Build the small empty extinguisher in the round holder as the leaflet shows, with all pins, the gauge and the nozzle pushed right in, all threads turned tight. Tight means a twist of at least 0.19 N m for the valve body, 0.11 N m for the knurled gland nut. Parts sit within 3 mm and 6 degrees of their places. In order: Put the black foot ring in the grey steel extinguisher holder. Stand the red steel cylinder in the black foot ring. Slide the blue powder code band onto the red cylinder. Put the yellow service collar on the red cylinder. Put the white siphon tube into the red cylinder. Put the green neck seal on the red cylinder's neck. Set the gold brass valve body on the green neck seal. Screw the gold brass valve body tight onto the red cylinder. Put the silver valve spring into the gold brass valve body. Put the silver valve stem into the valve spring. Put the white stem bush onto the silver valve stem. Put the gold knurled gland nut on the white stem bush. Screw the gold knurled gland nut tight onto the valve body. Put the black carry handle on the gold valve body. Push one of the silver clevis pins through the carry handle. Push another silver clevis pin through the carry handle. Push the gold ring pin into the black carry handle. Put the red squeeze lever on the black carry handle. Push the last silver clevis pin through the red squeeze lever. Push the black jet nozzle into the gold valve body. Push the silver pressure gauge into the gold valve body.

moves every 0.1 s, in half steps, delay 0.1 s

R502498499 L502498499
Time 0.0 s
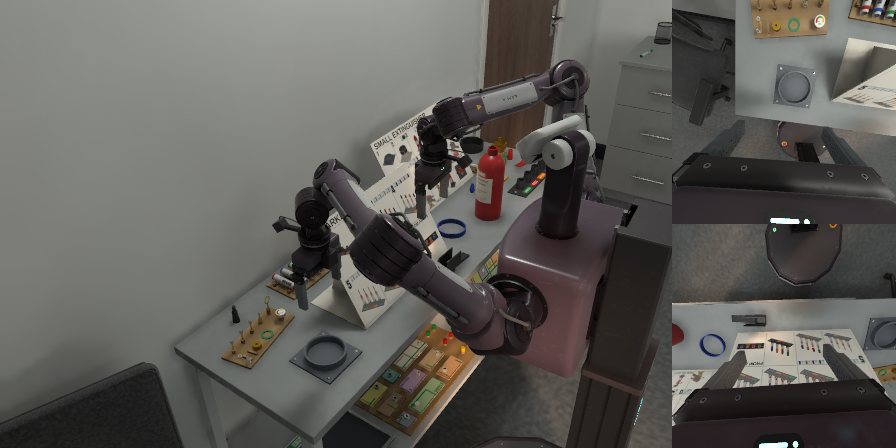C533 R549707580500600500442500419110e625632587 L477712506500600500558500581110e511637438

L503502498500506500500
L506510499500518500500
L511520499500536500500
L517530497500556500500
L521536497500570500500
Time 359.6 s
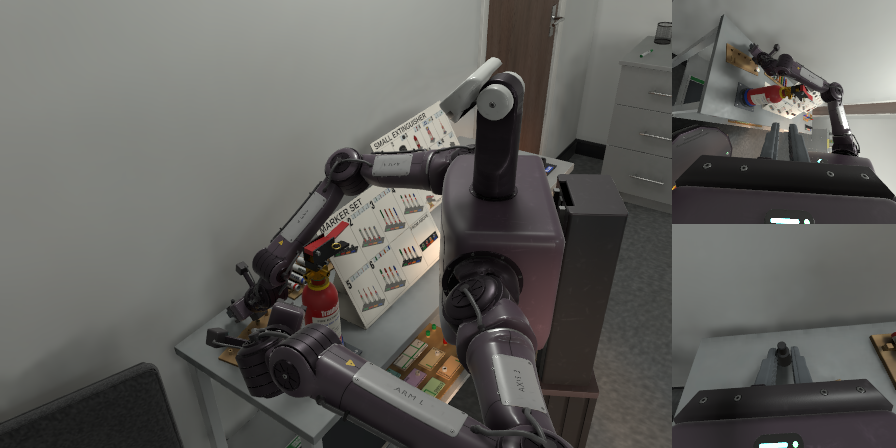C533 R413765556441566548563500578019e497669564 L471672438505545589533415541013e544647345

hold
hold
hold
L505498502
hold
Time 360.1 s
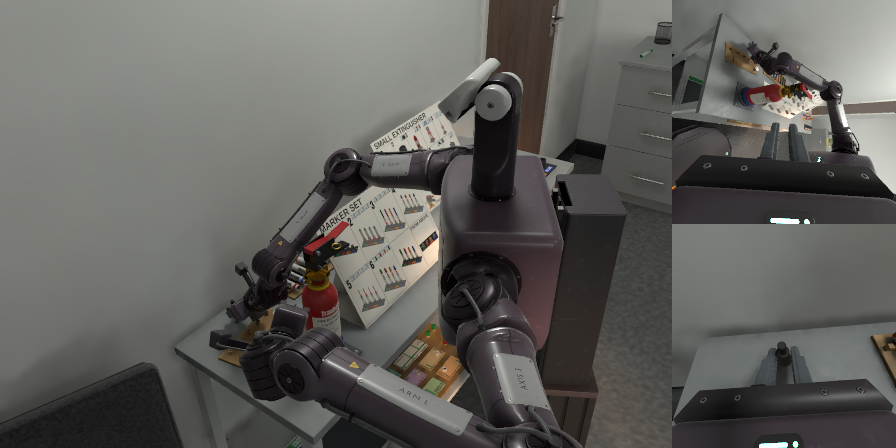C533 R413765556441566548563500578019e497669564 L471672438505545589533415541013e544647345

L501498502
L495496498501498502500
L488494495500494504500e495510498
L480492493498490505500e492516498
L472490491499488507500e488518500
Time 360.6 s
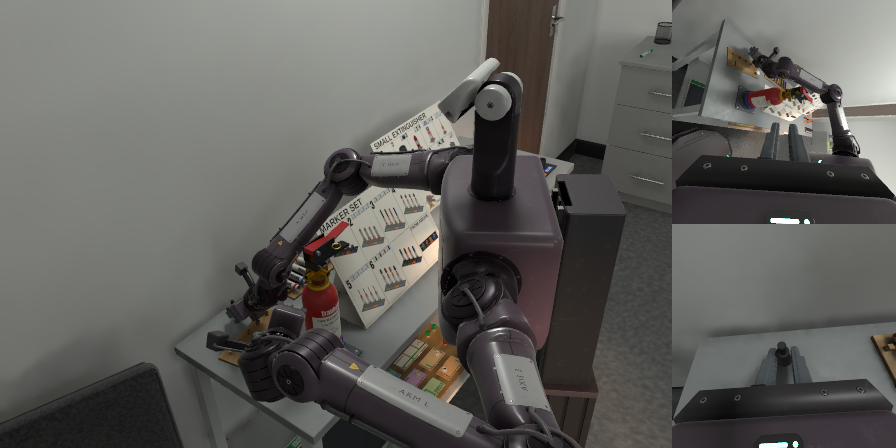C533 R413766556441566548563500578019e497669564 L468671437500545589534416542013e544648345

L465488487500488509500e486518499
L459486484499486510500e482518501
L457484481497484511500e482520501
L454482480497482511500e482518501
L454482480496482509500e478516501
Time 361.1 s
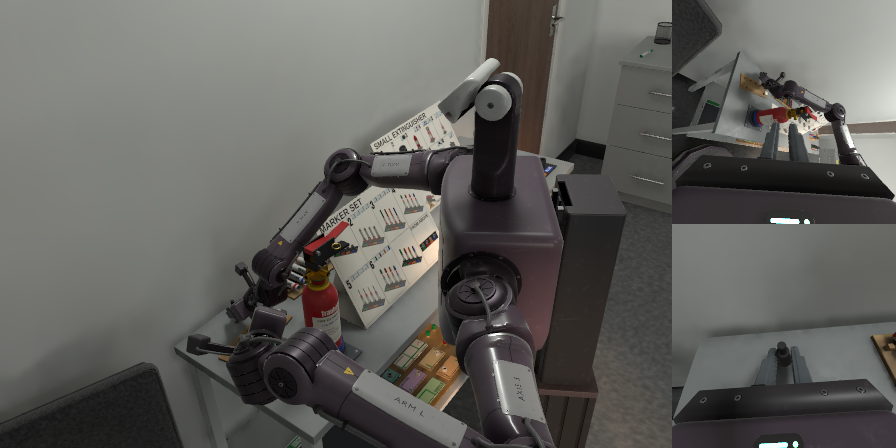C533 R413765556441566548563500578019e497669564 L456668432483545588535420548013e542653344

L456482479494484510500e474514503
L458480478493484511500e474510503
L460480479493484511500e478506501
L466482480494486510500e479506503
L471484482493488508500e479504503
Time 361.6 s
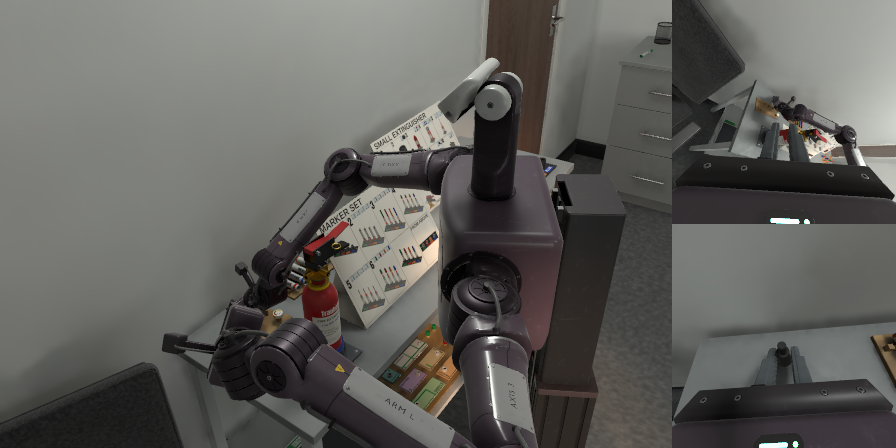C533 R413765556441566548563500578019e497669564 L445663426468548582535426557013e538655344

L474482483492488507500e480498505
L480486486494490506500e483498503
L485488490496494505500
L492492493498496504500
hold
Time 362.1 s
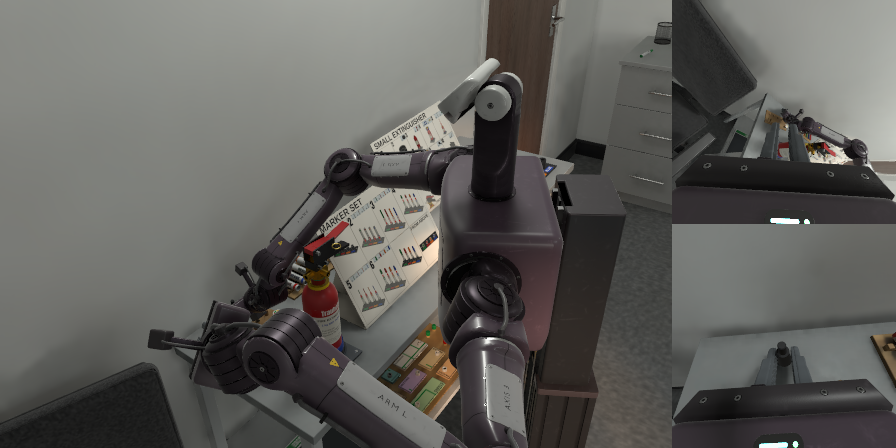C533 R413765556441566548563500578019e497669564 L438660421459550576533430564013e534656345

hold
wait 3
L502498503
L503496505
hold
L504498502
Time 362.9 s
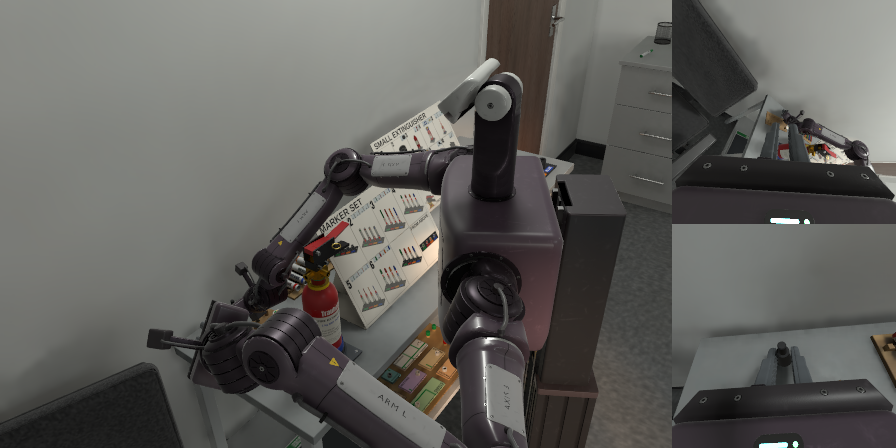C533 R413765556441566548563500578019e497669564 L438660421458550576533431564013e534656345

hold
hold
R503490494494502501500
R505476481486506503500
R512456464473512506500e506478515
R515440445462518506500
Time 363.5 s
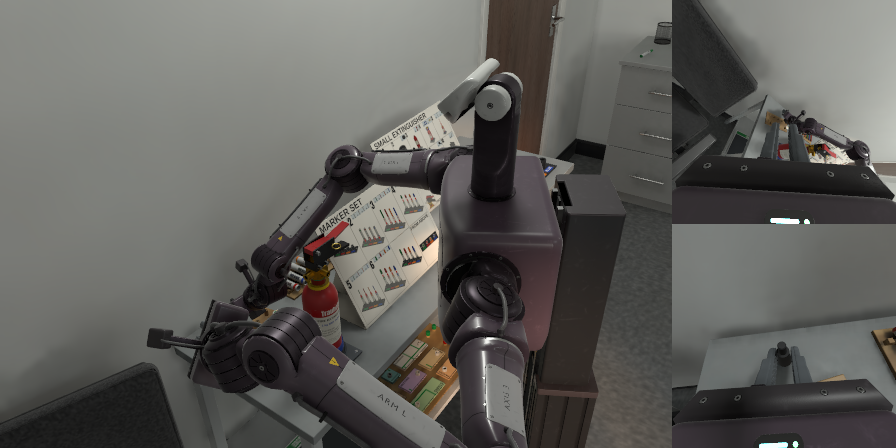C533 R414761551442569543567510574019e498666567 L438660421458550576533431564013e534656345

R515426434455524505500
R520422429452528504500
R519420427453528502500
R519420427451528498500
R519418427451532495500
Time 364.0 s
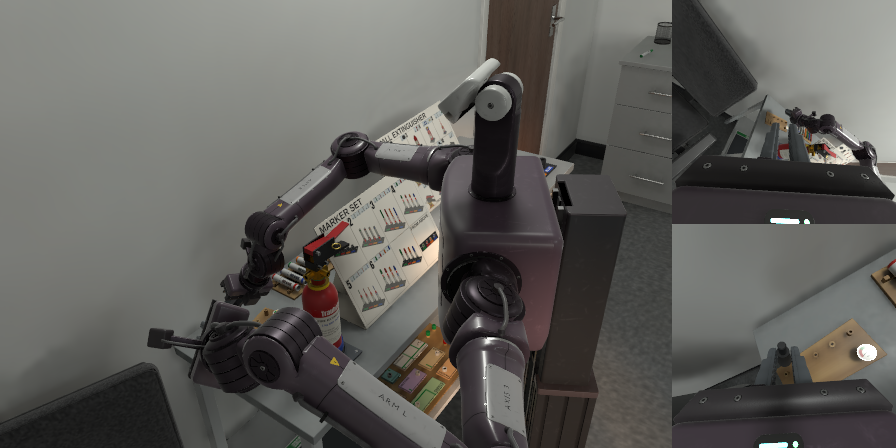C533 R418742534448582525580536548019e501662572 L438660421458550576533431564013e534656345

R520418426453532494500e492478493
R519418425452532493500e489460488
R519416425453534490500e490440483
R520420426456534488500e489434476
R519424432461532488500e493434476
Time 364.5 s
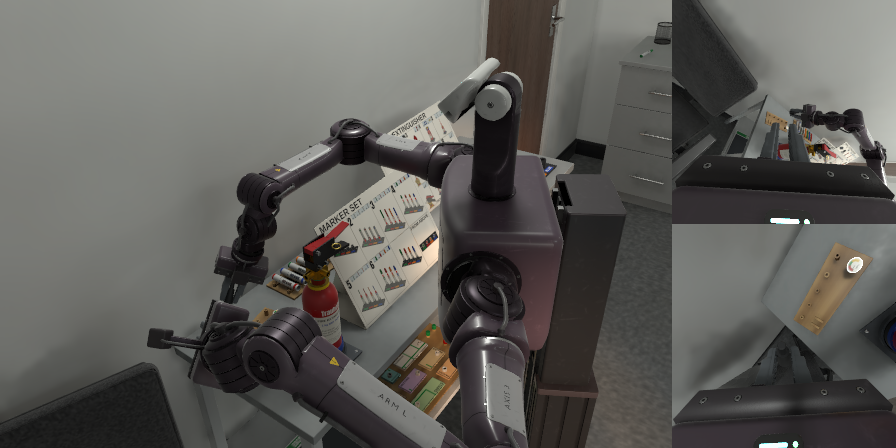C533 R424717512460592499592540499019e499649569 L438660421458550576533431564013e534656345

R516440447471524489500e496454481
R511460466482516492500e496474484
R507480484489508497500e498486492
R503492498
hold
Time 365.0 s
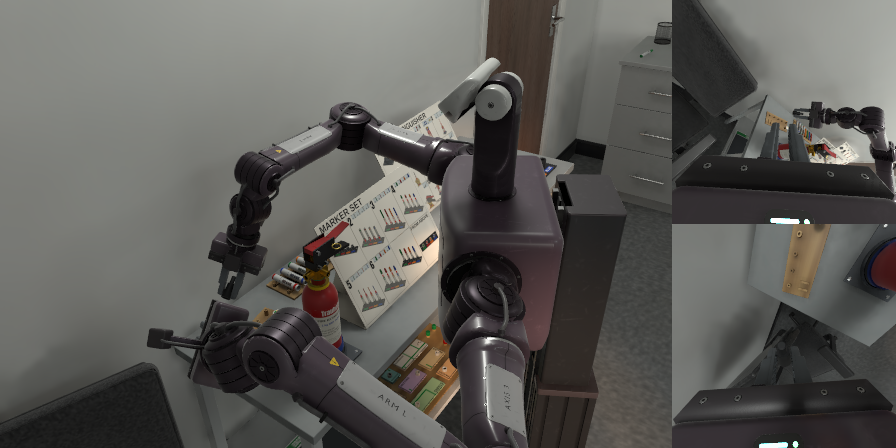C533 R427708503465593489592533480019e499641567 L438660421458550576533431564013e534655345

hold
R503498501
B499497492
B496490477
B492483460
B489477447
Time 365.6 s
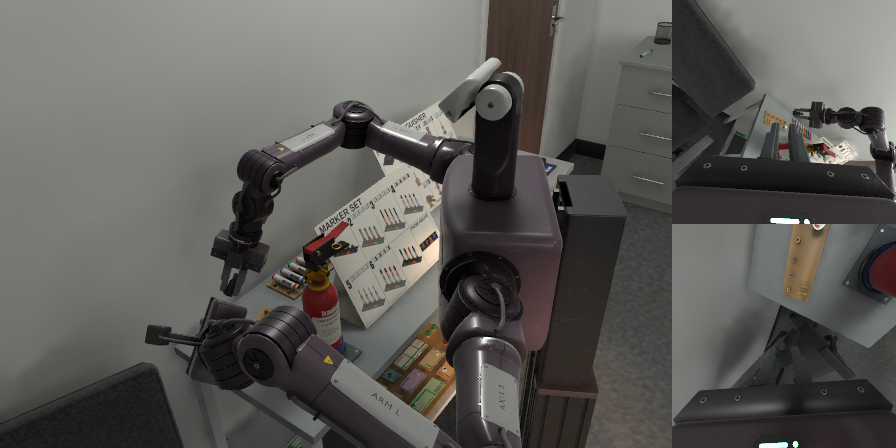C533 R429708511464593491591533476019e508641575 L437660428462550578536430562013e528655351

B488474441
B489475442
B490479451
B493486465
B497494484
